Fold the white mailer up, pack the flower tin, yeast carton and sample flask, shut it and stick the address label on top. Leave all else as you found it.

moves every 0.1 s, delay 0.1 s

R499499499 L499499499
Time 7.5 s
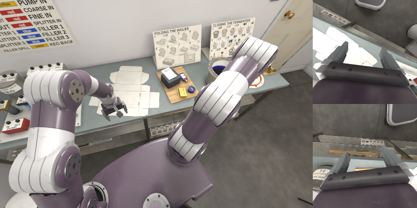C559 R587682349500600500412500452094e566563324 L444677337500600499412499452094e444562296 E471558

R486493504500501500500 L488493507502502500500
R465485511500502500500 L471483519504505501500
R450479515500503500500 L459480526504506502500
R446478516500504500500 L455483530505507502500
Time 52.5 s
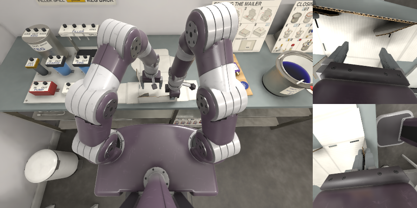C566 R523676338500600500502500400010e530553317 L494680355497600498400497499093e478563319 E500566

L502529499
R500498499500500500540 L500522499
R505486503500500500530 L499516498
R511472511500500500532
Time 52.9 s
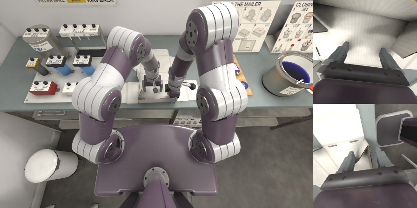C566 R523675339501600500502500400076e530553318 L495688357499600499400499498092e480571325 E500566

R512470522
R511477532
R508488545
R506497555
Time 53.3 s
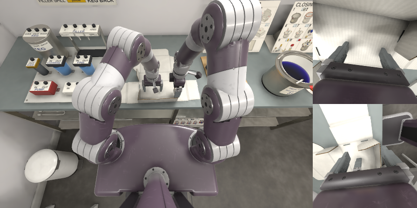C566 R528663350500600500502500400094e536547314 L495688357499600500400499498092e480571325 E500566

R505501560
R505503560
R505507555
R504513546
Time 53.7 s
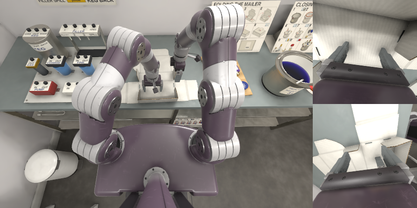C566 R530664374500600499502499400094e538557325 L495688357499600499400499498092e480571325 E500566

R502525530
R501535514
R501527505
hold
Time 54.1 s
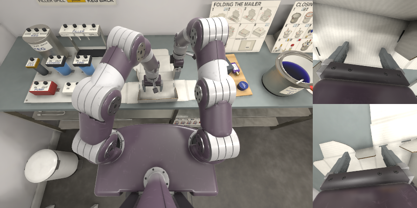C566 R531675384500600499502499400094e538570335 L495688357499600499400499498092e480571325 E500566

R500502500
hold
hold
R500500502
R499500498500499500500
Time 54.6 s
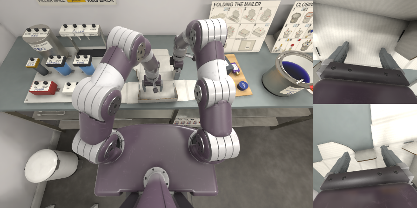C566 R531676384500600500502500400094e538572336 L495688357499600499400499498092e480571325 E500566

R495500488500498500500
R494498482499498500500
R497493485498499500500
R500489486496499500500
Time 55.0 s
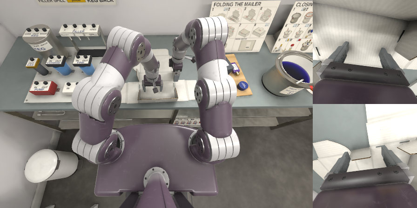C566 R529675380500600501504501400094e537568334 L495688357499600499400499498092e480571325 E500566

R501487482495499499500
R501486477493500499500
R502488473491500500500
R502491472491500500500
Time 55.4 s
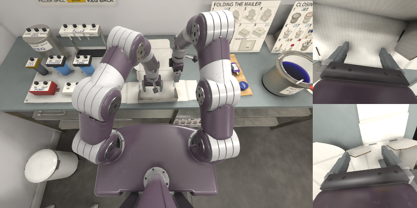C566 R529669374501600497504497400094e537562329 L495688357499600499400499498092e480571325 E500566

R502496473492501500500
R502499473493500500500
R502503475493500499500
R502505478494500499500
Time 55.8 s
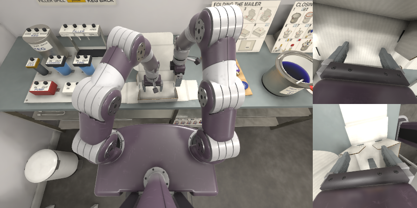C566 R530665363501599489505489401094e538557325 L495688357499600499400499498092e480571325 E500566

R501507482495500500500
R501506487495500500500
R501505493
hold
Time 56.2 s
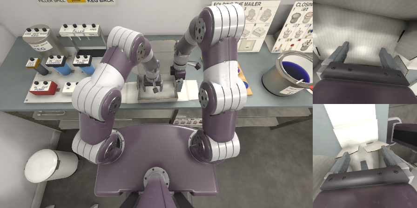C566 R530667355501599483504483401094e537556324 L495688357499600499400499498092e480571325 E500566

hold
R501508498507500501500
R502512496514501501500
R502509497509501500500
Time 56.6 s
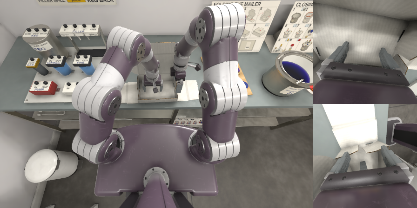C566 R530668354501599488505488401093e537555323 L495688357499600499400499498092e480571325 E500566

R501505500502500500500
R500504502500500500500
R500505503500500500492
R501506503501500500500
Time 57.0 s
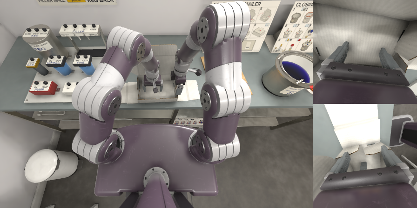C566 R530669354501600498504498400094e537553321 L495688357499600499400499498092e480571325 E500566

R501506503502500500492
R501507504
R500507505499500500470
R501507505
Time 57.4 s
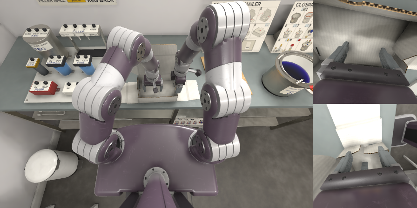C566 R531670355501600501504501400077e537553321 L495688357499600500400499498092e480571325 E500566

R501502501499500500506 L500501502500500500500
L500501502500500500500
hold
R500504500
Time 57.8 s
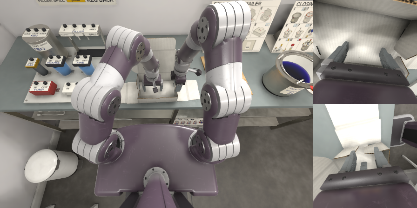C566 R530669353501600499503499400053e537553319 L495688357500600499400500498093e480570324 E500566

hold
hold
R500505500500499500500 L500501499
R500507500500498500500
R500508499496498500500
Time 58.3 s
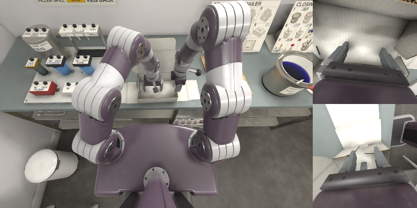C566 R531670354501600499504499400053e537553320 L495688357500600500400500498093e480570324 E500566

R500510498492499500491
R500512498489500500500
R500512498488500500500
R500510499492500500494
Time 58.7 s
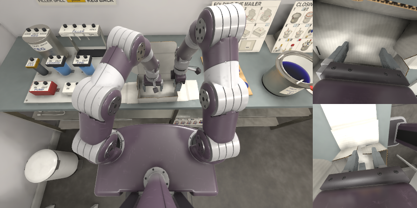C566 R530671353501599487505487401041e537556323 L495688357500600500400500498093e480571324 E500566

R501509500496500500500
hold
R500507500
hold
hold
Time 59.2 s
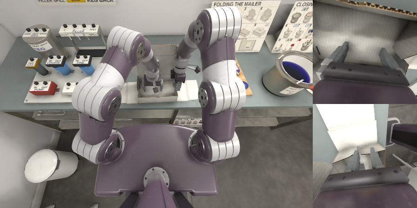C566 R531671353501598482505482402033e537558325 L495688357500600500400500498093e480571324 E500566

L498481496500499500490
L496460493500498500478
L494454493500498500500
L489458493500498500486
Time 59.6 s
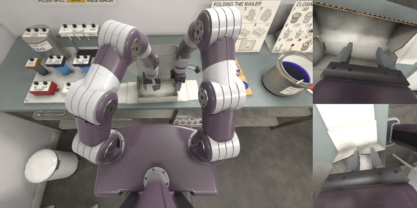C566 R531671353501598482505481402033e537558325 L494677355500600500400500496071e478564320 E500566

L476472494
L464488496499500500488
L459500497
L462510498
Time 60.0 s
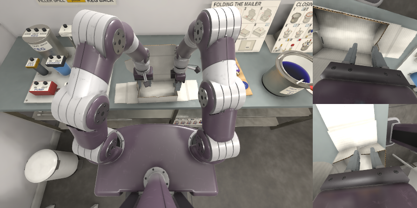C566 R531671353501598482504482402033e537558326 L482667353501600500400501495045e470554314 E500566

L476525499
L490538499
L497541500
L498536500
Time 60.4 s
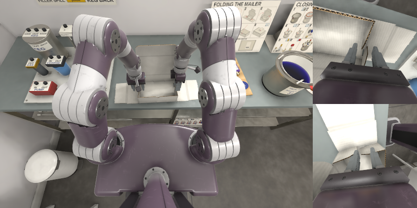C566 R531671353501598482504482402033e537558325 L474680353500600499400500495045e466559320 E500566

L499521499
hold
L500500500
L500500500501500500460
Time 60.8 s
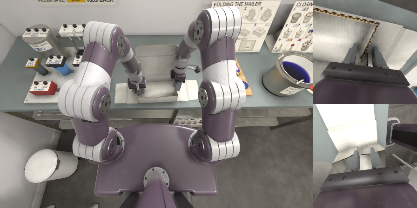C566 R531671353501598482504482402033e537558325 L473688353500600499400500495045e467566325 E500566

L500500500500500500460
L500499500500500500473
hold
hold
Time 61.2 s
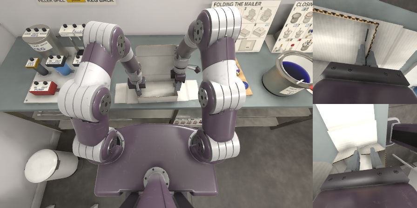C566 R531671353501598482504482402033e537558325 L473688353500600500400500495007e467566324 E500566

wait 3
L501500501
hold
hold
R505491501502504501500
R511478503503511501503
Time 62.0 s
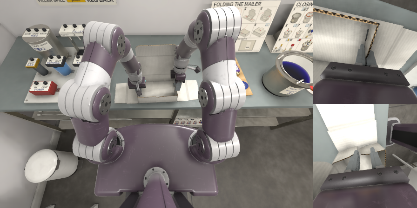C566 R531671353501598482504482402035e537558325 L474688353500600500400500495007e467566324 E500566

R522478505506525503500
R532485507509538505500
R537491509509544505500
R539495509508544505487
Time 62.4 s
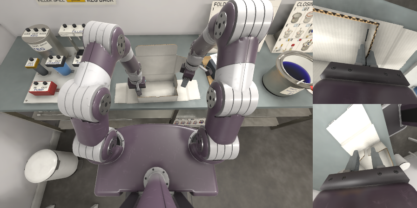C566 R542663355490599495461491408036e546551318 L473688352500600500400500495007e467566324 E500566

R541501507505544508500
R542508505501543512486
R543513503499542514500 L500499499500500497500
R542516502499541514492 L500499499500500494500
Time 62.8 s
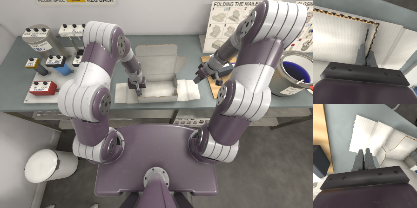C566 R560665359476597511414484452008e561551316 L473688352501600500400501495007e467566324 E500566

R534522502498534514500 L500499499501500493500
R523528501498524514500 L499500500501500493500
R509535500499512514500
R499538499500504514500
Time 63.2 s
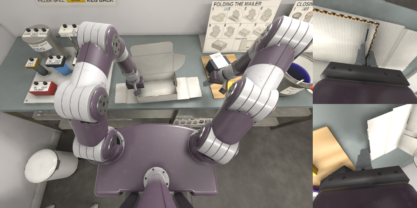C566 R574676360462590521407462495000e578561319 L473688352510600500401510495007e463566324 E500566

R497524499500500508500 L499500500500500499500
R497507499
R497500499501499500500
hold
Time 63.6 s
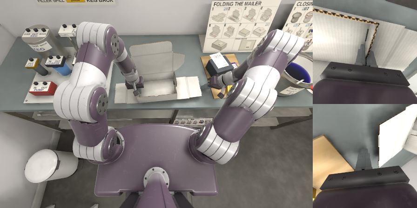C566 R573685360453586522412453496000e585573322 L473688352510599500401510495007e462566323 E500566

hold
R488500499500500502500
R478499498500500504500 L500500499500500500500
R481492498500500505500 L500500499500500502500
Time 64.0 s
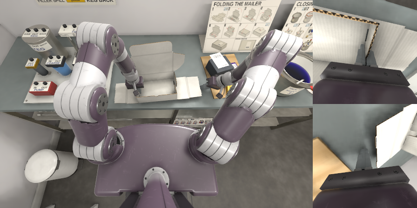C566 R570685360452585522413451496000e585573323 L473688352510600500401510495007e462566324 E500566

R487485499500500506500 L500500499500500505500
R489479499499500508500 L501500499500500506500
R486475498499500509500 L501500499500500506500
R482471498500500508500
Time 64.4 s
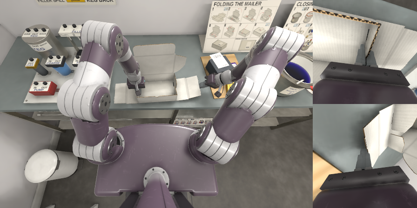C566 R564678359443580521418443497000e583570322 L473688352502600500400502495007e465566324 E500566

R479468499500500507500
R476469499500500505500
R475473499500500502510
R474481498500500501509
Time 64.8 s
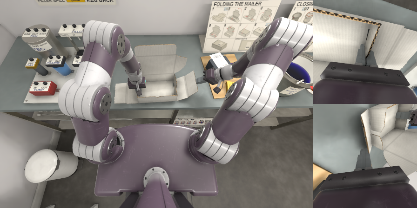C566 R555665359437575521423436497003e578562319 L473688352500600500400500495007e466566324 E500566

R473489498500499501518
R473497498
R472503498500500500525
R472507499
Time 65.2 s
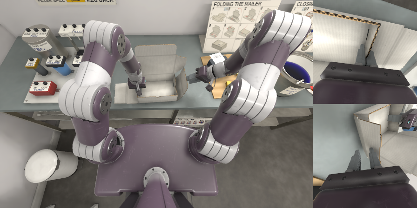C566 R543662359437575521423436497041e570557318 L473688352500600500400500495007e467566324 E500566

R473509500
R476512499500499500500
R480513498499499499500e489507513 Le500501499
R484513498498498491500
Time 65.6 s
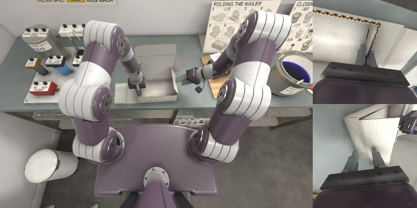C566 R532666359437575520423436496042e564559321 L473688352500600500400500495007e467566324 E500566

R487513498497497482504
R490513498496497474500
R493512498495497470500
R495513498495497473500
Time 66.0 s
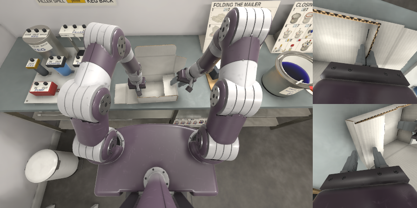C566 R528672358460591513408460496046e552557323 L473689353500600500400500495007e466567324 E500566

R497513500497498478500
R499511501497499480500
R501513501496499480503
R504517500495500479500
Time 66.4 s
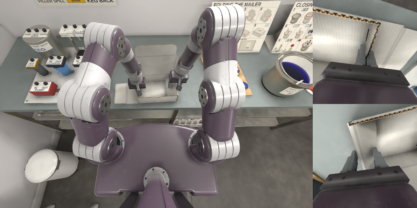C566 R526677358491599505401491495046e539557325 L474688352500600500400500495007e467567324 E500566

R506518499496500481500
R506513500499500486500 L500500500
R506508500500500492484
R507502500
